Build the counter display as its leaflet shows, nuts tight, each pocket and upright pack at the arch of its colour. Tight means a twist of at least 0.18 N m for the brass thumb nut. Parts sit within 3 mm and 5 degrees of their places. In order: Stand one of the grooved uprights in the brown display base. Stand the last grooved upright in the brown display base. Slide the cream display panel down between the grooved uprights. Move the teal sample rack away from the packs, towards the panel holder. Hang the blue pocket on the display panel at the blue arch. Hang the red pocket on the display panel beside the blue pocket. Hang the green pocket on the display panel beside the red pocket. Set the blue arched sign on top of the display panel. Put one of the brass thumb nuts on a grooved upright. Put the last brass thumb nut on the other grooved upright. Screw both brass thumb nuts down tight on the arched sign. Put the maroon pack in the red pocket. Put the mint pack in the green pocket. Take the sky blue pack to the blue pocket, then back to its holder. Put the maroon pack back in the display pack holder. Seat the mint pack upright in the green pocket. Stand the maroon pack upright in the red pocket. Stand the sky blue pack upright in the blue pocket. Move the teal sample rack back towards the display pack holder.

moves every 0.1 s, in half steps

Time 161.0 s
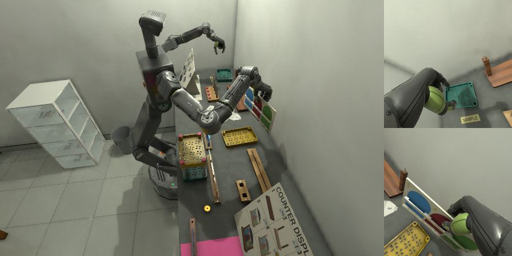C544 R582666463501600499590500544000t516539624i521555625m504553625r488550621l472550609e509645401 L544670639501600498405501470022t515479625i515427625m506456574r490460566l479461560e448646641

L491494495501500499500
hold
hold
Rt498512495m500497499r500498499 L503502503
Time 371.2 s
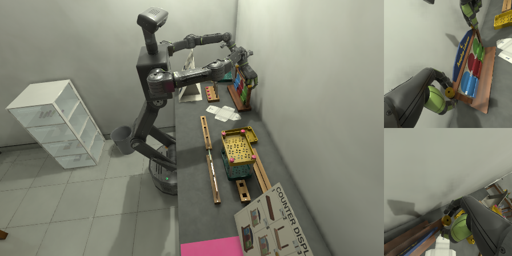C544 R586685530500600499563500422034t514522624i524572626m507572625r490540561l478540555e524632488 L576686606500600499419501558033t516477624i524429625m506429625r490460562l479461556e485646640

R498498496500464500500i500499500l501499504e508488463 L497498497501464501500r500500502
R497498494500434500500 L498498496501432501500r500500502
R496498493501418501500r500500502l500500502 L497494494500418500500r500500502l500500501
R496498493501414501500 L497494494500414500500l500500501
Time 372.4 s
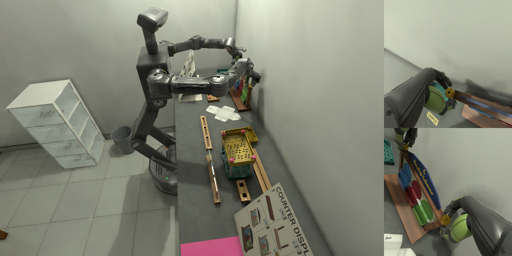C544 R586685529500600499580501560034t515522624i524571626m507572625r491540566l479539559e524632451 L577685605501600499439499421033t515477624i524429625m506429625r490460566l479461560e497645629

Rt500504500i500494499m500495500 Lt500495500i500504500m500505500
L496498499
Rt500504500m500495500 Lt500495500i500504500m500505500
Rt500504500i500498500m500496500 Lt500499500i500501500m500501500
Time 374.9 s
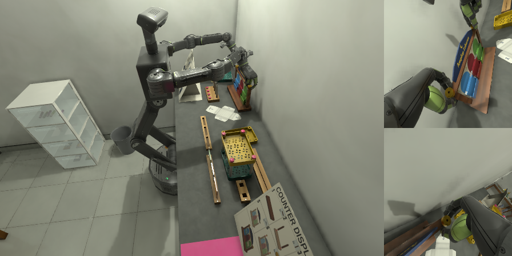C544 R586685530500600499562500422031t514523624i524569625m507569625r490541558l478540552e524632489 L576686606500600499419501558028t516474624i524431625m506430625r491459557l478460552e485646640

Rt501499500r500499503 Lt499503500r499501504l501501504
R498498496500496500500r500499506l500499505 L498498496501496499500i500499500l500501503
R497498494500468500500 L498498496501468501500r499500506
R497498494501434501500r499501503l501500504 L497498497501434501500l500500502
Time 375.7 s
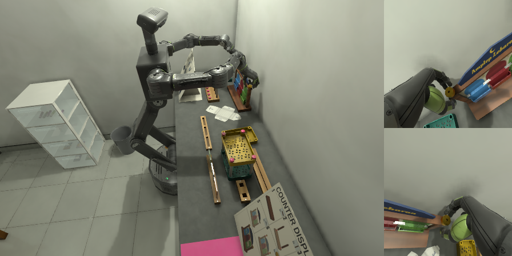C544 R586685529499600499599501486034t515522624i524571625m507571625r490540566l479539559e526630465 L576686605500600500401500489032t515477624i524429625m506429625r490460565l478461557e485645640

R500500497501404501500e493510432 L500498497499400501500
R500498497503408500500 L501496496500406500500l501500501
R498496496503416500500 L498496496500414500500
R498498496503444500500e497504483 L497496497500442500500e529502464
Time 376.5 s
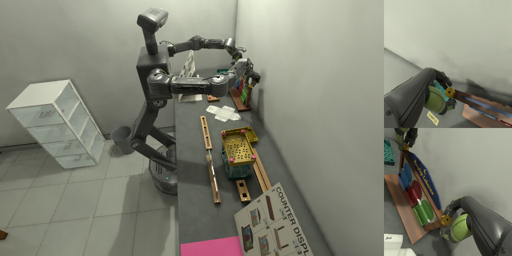C544 R586685529500600499580501560033t515522624i524571625m507571625r490540566l479539559e524632451 L576686605501600499439500421032t515477624i524430625m506430625r490460566l479461559e497645629

Rm500495500 Lt500496500m500504500
Rt500504500i500496500m500496500 Lt500496500i500503500m500504500
Rt500499500i500501500m500499500 Li500503500
Rt500505499i500498500m500497499r500500499 Li500503500m500499500
Rt501511497i499495499m499494498r500500497l500500498 Lt500497499i499500500m500502499
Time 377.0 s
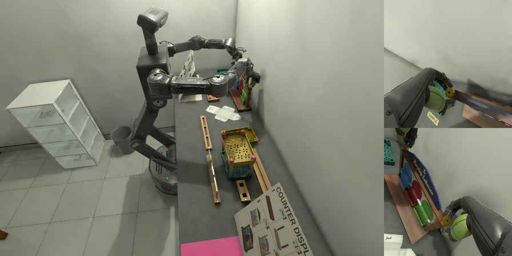C544 R586686529500600499580501560025t515527624i524567625m507566625r490540566l479539559e524632452 L576686605500600499439500421023t515472624i524434625m506434625r490460566l479461559e497645628

Rt501517495i499492498m499491496l501500497 Lt500493498i499501499m500504498r500500497l500500498
R497498497500502500500t501515496r500500497 Lt500491497i499502499m500506498
R497498497500528500500i499494498m500491496r500500497l501501497 L497498497500526500500t500491497i500504499l501500497
R496496499499560499500m500491497r500500497 L497498497500560500500t500491498m500506499r500500497
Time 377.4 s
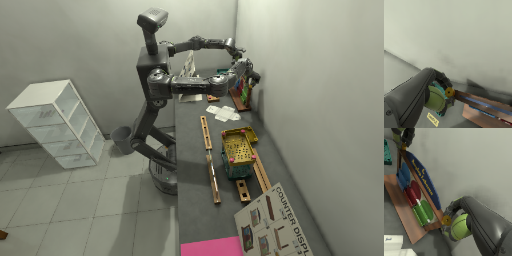C544 R586686529499600499585501553020t515530624i523564624m506565625r490540562l479539556e524632452 L576686605500600499433500426021t516470623i523434624m506434625r490460563l479461557e496646630

R496496502499578499500r500500497l500500498 L496498502500578500500t500491498i500504499m500506498l501499498
R497498503500582500500r500500497l500500498 L496498502501582499500i499504499r500500497l500500498e456496544
R500498503500582500500 L496498502501582499500t500488497i499505499m500507498r500500497l500500498
R500496500499582499500 L497498500500582500500t500486496i499506499m500508498l500500498
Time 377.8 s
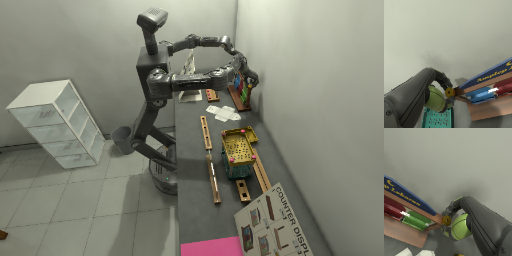C544 R586686530499600500600501497020t515529624i523564624m506565625r490540559l479539553e525629462 L576686605500600500403500477020t516470624i523435624m506435625r490460560l479460554e487645639

R499496499499582499500r500501498l500501498e504494586 L500500500500582500500r500499497l500499498
R499496501499582499500 L497500500499582499500t500486496m499509497l500499498
R499496501499582499500 L497500500499582499500r500499498
R497496500500578500500t501512497i500496499m500492497l500501499e488528596 L497500500500578500500t500488497m500507498r500499499
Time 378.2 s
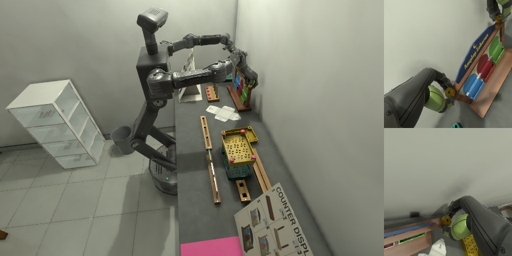C544 R586686530500600499579500439020t514530624i523564624m506565625r490541557l479540552e525630480 L576686606500600499407500537020t516470624i523435625m506435625r490459557l478459552e484646641

R496496499500554500500t501505499i500498500m500497499l500501500 L499498499501554499500t500495499i500502500m500503499
Rt500499500i500501500m500501500l500500501 L497498497501524499500t500501500i500499500m501499500r500500501l500500501
Rt500497500i500503500m500503500r500500501l500499501 Lt500503500i500497500m500497500r500501501
R497498497t500495500i500504500m500504500 L496500496500500500500t500504500i500495500m500495500
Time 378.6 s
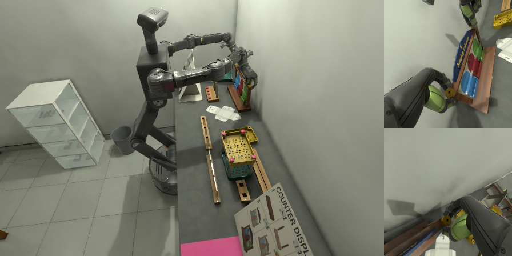C544 R586685530499600499563500422023t514528624i523566625m506567626r490541557l478541552e524632488 L576686606501600500419501559023t516472624i524434625m506434625r490459558l478459552e486646640

Lm500496500
Rm500503500r500500502l501500501 Lt500502500i500498500m500497500r500500501l500501501
Rt501498500i500501500r500500503l500500502 Lt499502500r500500502l501501504
Ri500502501r500499503l501499505 Lt499502500i500499500m500499500r500499504
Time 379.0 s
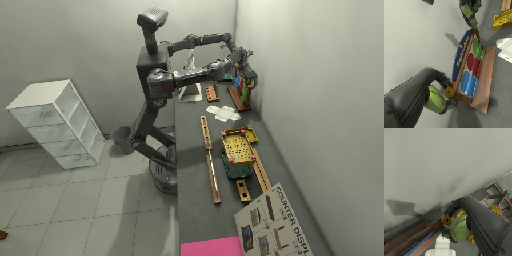C544 R586685530499600499563500422031t514524624i524569625m507571625r491541559l479540553e524632489 L576686606500600499419501558030t516475624i524430625m506430625r490460559l478460554e485647640

Lt499502500r500500504
Rt500499501r500500502l500500503 Lr500500504l500500503
Rr500500502l500500502 Lr500500502l500500502
Rl500500502 Lr500500502
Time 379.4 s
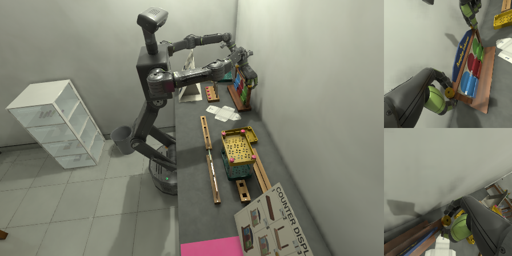C544 R586685530499600499563500422033t515523625i524571626m507571625r491540563l479539558e524632488 L576686606501600499419501558032t515477624i524429625m506429625r490459564l478460558e485646640

R497498497500498500500r499500502 L499496499500498500500r500500502l500500501
R497498497500472500500r499500502 L499496499500470500500
R498496496501438501500r500500502l500500501 L497498497501436501500
R496496493501420501500r500500502 L497496494501420501500
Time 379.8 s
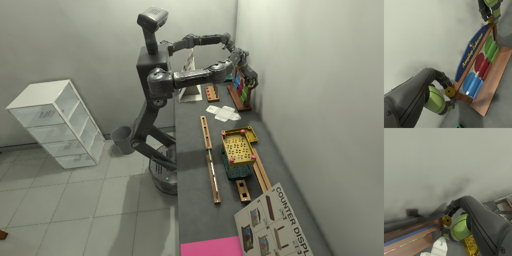C544 R586685530499600499583500445033t515523625i524571626m507571625r490540565l479539559e525632481 L576686606500600500405500531032t515477624i524429625m506429625r490459565l478460559e484646641

R496498493503414500500 L498494493500414500500
R497498494503410500500e501496415 L500496494499408499500l501501501
R497498497501406501500 L500496497500402500500
R497498497501404501500 L500498500499402501500
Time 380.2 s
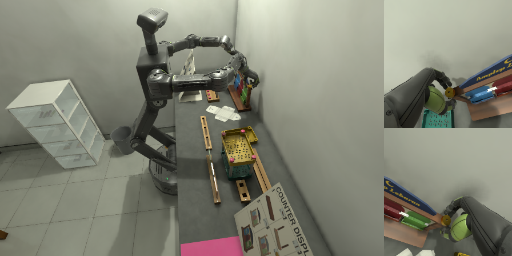C544 R586685529499600499598501520033t515523625i524571626m507571625r490540566l478539560e525632457 L576686605500600499411500455032t515477624i524429625m506429625r490459566l479461560e490646636

R500498497501408501500e490514444 L500496497500406500500
R500498497501414501500 L498496496500412500500
R500496497503442500500e495506482 L497496497500440500500e530502462
R498496496503476500500 L497498497501474501500
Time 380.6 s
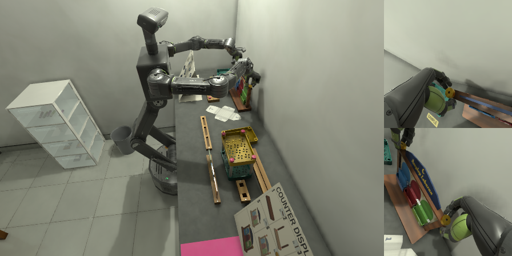C544 R586685529499600499581501559033t515523625i524571626m507571625r490540566l478539560e524633452 L576686605501600499438500421032t515477624i524429625m506429625r490459566l479461560e497646629

hold
Rt500504500i500496500m500497500 Lt500499500i500501500m500503500
Rt500506500i500494500m500495500 L497498500t500496500i500504500m500505500
Rt500506500m500495500 Lm500505500
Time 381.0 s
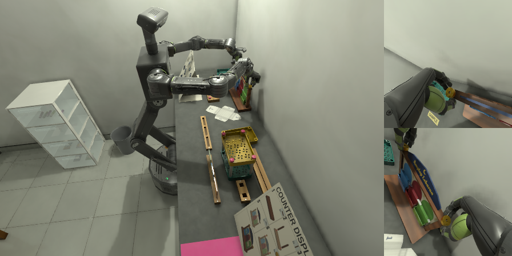C544 R586685529499600499580501560025t515527625i524567626m507568626r490540566l478539560e524633452 L576686605500600500439500421028t515475624i524431625m506432625r490459566l479461560e497646628

Rt500503499i500497499m500498499 Li500504500m500504500
Rt501507498i500495499m500497499r500500499l501500499 Lt500497500i500503500
Rt501508498r500500497l501500497 Lt500499500i500499500
Rt501507498 Lt500495499i500501500m500503499r500500499l500499498
Rt500508498i499496499m500497499r500500497 Lm500504498r500500497l500500497
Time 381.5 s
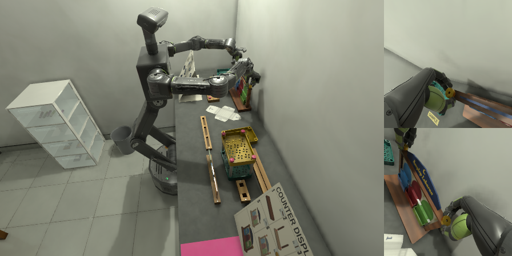C544 R586685529499600499580501559021t515529624i524565626m507566625r490540563l479539557e524633452 L576686605500600500439500421023t516472624i524433625m506434626r490459566l479461560e497646628

R499498499m499496498r500500497l501500498 Lt500494498i500504499m500505498l501500497
R497498500500524500500t500508498i499495498l501500498 L499498499500524500500t500494499m500505498r500500497l501500497
R497498500499558499500m500496499r500500497l500500498 L499498499500558500500t500492498i499504499m500506498r500500497
R496498502499576499500t502508498r500500497l500500498 L496498502500576500500t500491498i499504499l500500498
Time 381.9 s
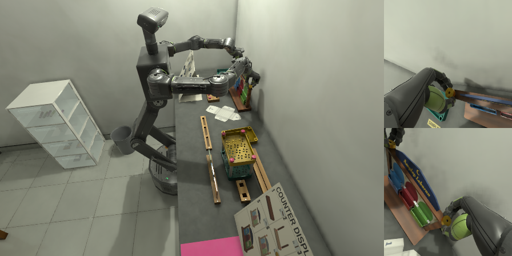C544 R586685529499600499591501542020t514529624i524564625m506565625r490540560l479539555e524632454 L577686605500600500424500435021t516471624i524435625m506435625r491460562l479461556e494646632

R496498502499580499500t503510498i499495499m500495499l500500498 L496498502499580499500t500490497m500506498r500500497l500500498
R497498500499582499500t503512497i499494499m500494498r500501498l500501498e507486565 L497498500499582499500t500489497i499505499l500500498
R499498501499582499500t503513497l500501498 L497498500500582500500t500487497i499506499m499507498r499500497l500499498e468498528
R500498500500582500500t503511497r500501499 L497500500500580500500t500486496i499507498m499508497l500499498
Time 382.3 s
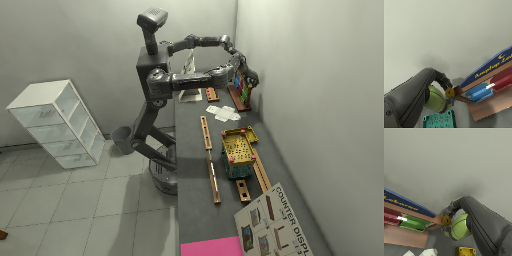C544 R586685530499600499598500482020t514530624i524564625m506565625r490540558l479540553e526629466 L576686605500600500400500490020t516471624i523435625m506436625r490460559l479461553e485646640

R500498500500582500500t503509498i499495498m500496498r500501499l500501499 L497500500501582499500r500499498
R497498500500582500500t503507499i499496499m500496499l500501499 L497500500501582499500l500499499
R497496500499580499500t502505499m500497499 L497498500500582500500t500488497i500506499m500506498r500499499
R497496500499556499500t501503500i499498500m500498500e486524575 L499498499499558499500t500495498i500503499m500503499
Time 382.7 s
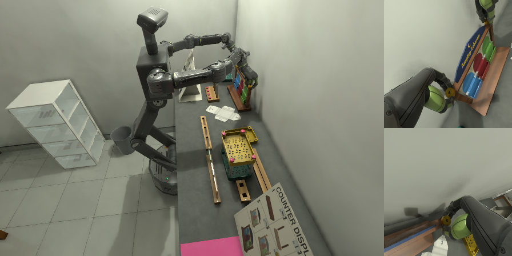C544 R586685530500600499570500429021t515529624i524564626m507566625r490541557l478541551e524631485 L576686606500600500413500549020t516471624i523435625m506436625r490459557l478459552e485647640

R496498499500526500500t500500499i500501500m500500499l500499501 L497498497500526497500t500501500i500499500m500499500r500501501l500501501
Rt500498500i500502500m500502500 Lt500503500i499497500m500497500r500501501
Rt500495500i500504500m500504500 Lt500504500i500495500m500495500
Rt501494500i500506500m500506500r500499502l500500502
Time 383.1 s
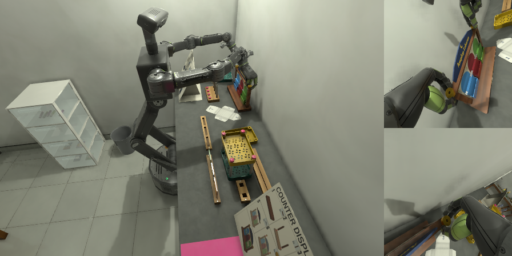C544 R586685530500600499562500421025t514527624i524567626m507568625r490541557l478540552e524633489 L576686606501600500419501558025t516473624i523432625m506433625r490460558l478460553e486647640

Rm500504500r500499506 L499498499t499502500i500498500m500496500r500500502l500500501
Rm500501500l501499505 Lt499502500i500499500l501501502
R497498497500498500500 Lr500499504l501502503
R497498497500474500500r500500502l500500503 L497496497500474500500m501499500r500500504l501501504
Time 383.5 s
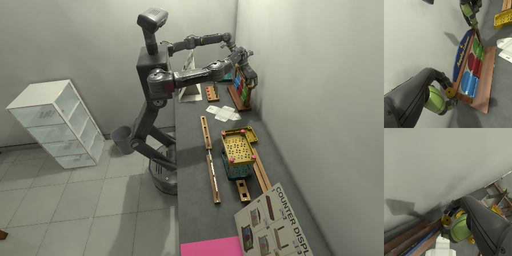C544 R586685530499600499562500422034t515522624i524572626m507571625r490540563l479539557e524633489 L576686606501600500419501558031t516476624i523430625m506430625r490460560l479461555e486647640

R498498496501440501500i499499499r500500502l500500502 L497496497501440501500r500501503l500500504
R496498493501420501500l500500502e512492409 L497496494500420500500t499501501r500501503
R496498493501414501500r500500502e506492412 L498496493500414500500
R497498494501412501500e499498414 L498496496499410501500i500499500r500500502l500500501
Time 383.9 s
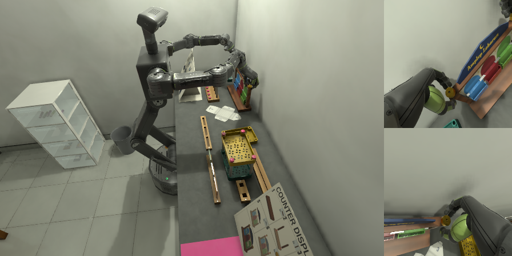C544 R586685530499600499594500465034t515522624i523571625m507571625r490540565l478539559e526632471 L576686606500600500400500509033t515477624i523430625m507429625r490461564l478461558e484646641

R497500497501408501500 L500498497499404501500
R499496499503404500500 L500494497500400500500r500499501
R497498497503406503500e493512441 L498496496500406500500
R498498496503410503500 L498498496500410500500
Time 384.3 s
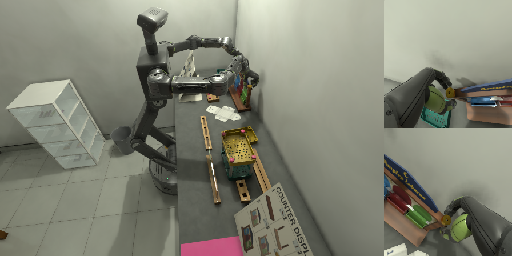C544 R586686529499600498594502535034t515522624i523571625m507571625r490540565l478539559e524634455 L576686605500600499419499441033t515478625i523429625m507429625r491460565l478461559e492646634

R500496497503438500500e497504477 L500498497500436500500
R500500497501472499500 L497500497501470501500
R497496500501494499500
Rm500499500 Lt500498500
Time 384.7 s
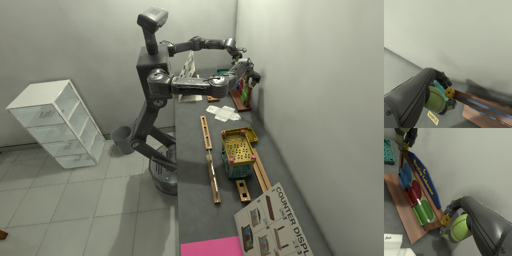C544 R586685529500600499580501560034t515522624i523571625m507571625r490540565l478539559e524634452 L576686605500600500440500420033t515478625i523429625m507429625r491460566l478461559e497646628

Rt500504500i500497500m500495500 Lt500494500i500504501m500504501
hold
Rm500495500 Lt500495500i500504500m500505500
Rt500503501i500497501 Lm500502499
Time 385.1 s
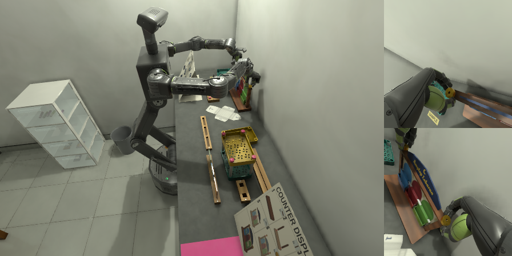C544 R586685529499600499580501560026t515526624i523568625m507566625r490540565l478539559e524634451 L576686605500600500439500420024t515472625i523432626m507433626r491460566l478461559e497646628

Rt500503501i500497501 Lt501493498i500504499m500504498
Rt500501500i500499500 Lt501488497i500506499m500506498r500500497l501499497
Rt500503499m500497499 Lt501492498i500504499m500504499
Ri500497500m500499500 L499496499t501492498i499504499m499504499
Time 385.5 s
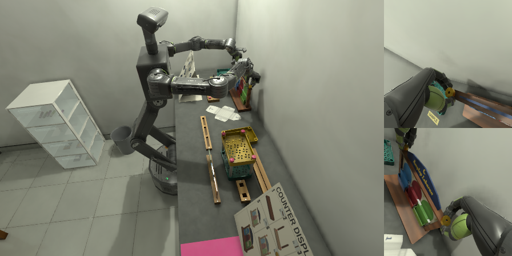C544 R586685529499600499580501560023t515527625i523567625m507565625r490540565l478539559e524634451 L576686605500600500439500420021t515470624i524434625m507434625r491460563l479461557e497646628

R497498497500522500500i500498500 L499496499499522499500t501491498i499505499m499505499r499500497l501500498
R496498499500554500500t500507499i500496499m500497499r500500499 L499496499499554499500l500500498
R494498503499574499500t501511497i500495498m499495498r500500497l501500497 L497498500500574500500r500500497l500500498
R496496504499582499500t502509498e508480555 L496498502500582500500t500492498i500504499m501503499r500499497l500500498
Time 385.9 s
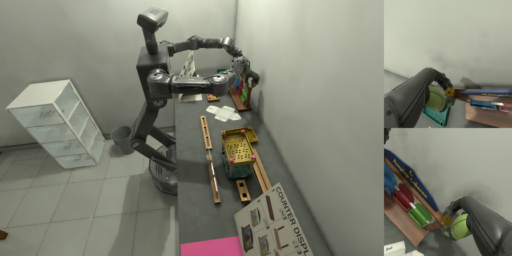C544 R586686529499600499596501529020t514530624i524565625m507565625r491540564l479539559e524632455 L576686605500600499416499446020t516470624i523434625m506435625r490460561l479460555e492646634

R499496501499582499500t503509498i499495499m499495498r500500497 L496498502501582499500t499494498i500503499l500499498e461494538
R499496501499582499500m500495498r500500497l501500498 L497498500501582499500m501502499r500499498
R500496500500582500500l500500498 L497498500500582500500m500502499r500499499
R500496500500580500500t503508499r500500497l500500498 L497500500499580499500
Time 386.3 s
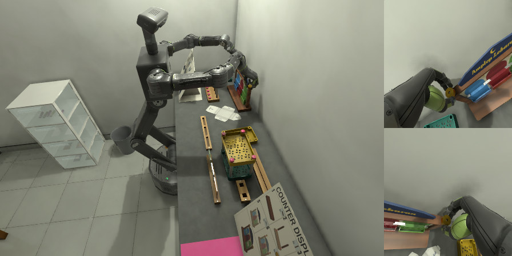C544 R586686530499600500595501468020t514530624i524565625m506564625r491540561l479539555e526630469 L576686605500600500400500505021t516470624i524434625m507434625r490459558l478459553e484646641

R499496501499582499500t503506499i499496499m500497499r499500497l500500498 L497498500499580499500t499491498i499505499m500504499r500499499l500499499
R499496501499582499500t503505499i499497499 L497498500501582499500t499490498m500505499
R497496500500560500500t501502500i500498500m500499500r500501500 L497498497501562499500t500495499i500503499m500502499
R496498499500528500500t500500499i501500500m500500499r501500502l500500501 L497498497501528499500t500501500i500499500m500500499r500501501l500501501
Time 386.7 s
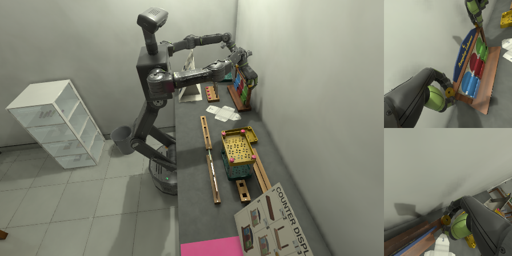C544 R586686530500600499564500423021t514530624i524566626m506564625r490540558l479540553e524633487 L576686606500600499417501556020t515470624i524434625m506434625r490458557l478458552e485647640

Rt500498500i500502500m500502500 L496498496500508500500t500503500i500497500m500497500
Rt500495500i500504500m500504500r500500501 Lt500505500i500495500m500495500
R496496499t501493500i499506500m500506500r500500502l500500502
Ri500503500r499500502l500500503 Lt500504500i500498500
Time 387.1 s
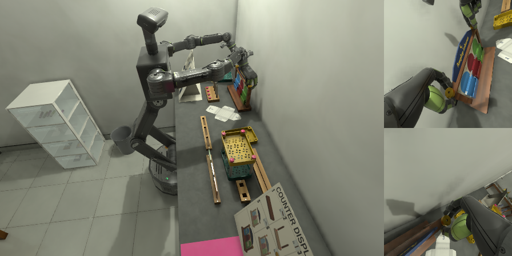C544 R586685530500600499562500421029t514525624i524570626m506569625r491540560l479539555e523633489 L576686606500600499419501559029t516474624i524430625m506430625r490459558l478460553e486647640

Rt501497500 Lr500500502l500500502
Rr499500502 Ll500500503
R498498496500478500500r500500502l500500502e505492480 L499496499501476499500r500501506l501501503
R497498494501442501500r500500502 L497498497501442501500t500501500
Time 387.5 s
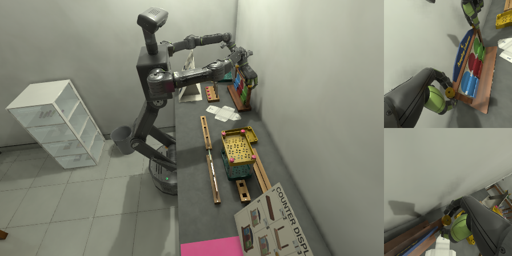C544 R586685531500600499567500426034t515522624i524571626m506571625r490540563l478539558e524632487 L576686606500600500415500553032t515476624i524429625m506429625r490459561l478460555e485647640

R496498493501422501500r500500502 L497496494500422500500r500500504l500500502
R496498493501414501500r500500502l501500501e508494414 L498496493500414500500r500500502l500500502
R497498494501412501500e501496415 L498496496500410500500r500500502
R498498496501408501500 L500496497499406501500l500500502
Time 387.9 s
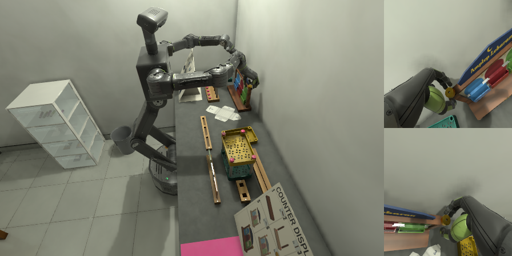C544 R586685530499600499598501479034t515522624i524571626m506571625r490540565l479539559e526630467 L576686605500600500400500493033t515477624i524429625m506429625r490460565l478460558e485646641

R497500497501402501500e492508424 L500496497499400501500
R497498497503406500500 L501496496500404500500l501501501
R498496496503412500500 L498496496500410500500
R500498497503434500500e497508477 L497496497500434500500e529502464
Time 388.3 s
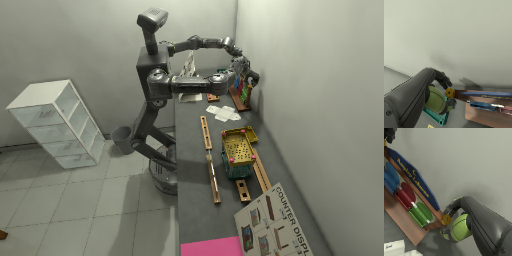C544 R586686529499600498588501548034t515522624i524571626m506571625r490540566l479539559e524633453 L576686605500600499428499430033t515477624i524429625m506429625r490460566l479461559e495646631

R500498497503468500500 L497498497501468501500
hold
L497498500500498500500
Rt500505500i500494500m500495500 Lt500495500i500505500m500505500
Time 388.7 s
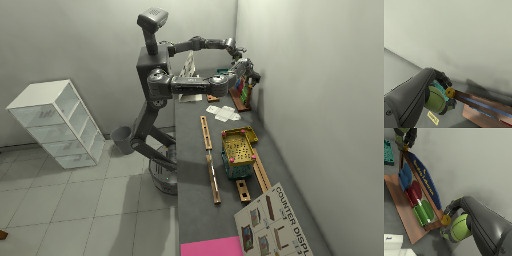C544 R586685529499600500580501560034t515522624i524571626m506571625r490540566l479539559e524632451 L576686605500600499439500420033t515477624i524429625m506429625r491460566l479461559e497646628

hold
Rt500505500i500494500 Li500505500
Rt500501500i500498500m500499500 Lt499500500i499500500m500500499
Rt501506499i499496499m500498499r500501499 Lt500497499i499501499m500502499r500500499
Rt501512497i499493498m500495498r500500497l500500497 Lt500491498i499504499m500504499r500500497l500500498
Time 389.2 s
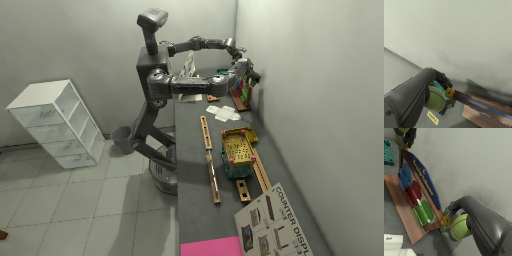C544 R586686529499600500580501559024t515527624i524565626m506567625r490540566l479539559e524632452 L576686605500600499439500420024t515473624i523434625m506433625r491460566l479461559e497646628

Rt502517495i499491497m500493497 Lt501492498m500504499l501500497
Ri499491497r500500497 Lt500495499i500503500m500503499r500500497
R497498500500518500500t501512497m500495499r500500497l501501498 L499496499500520500500t500494498i500503499m500504498r500500497l501500497
R497498500499550501500t501509498i499493498m500496499r500500497l501501498 L499498499500552500500t501492498i500504499
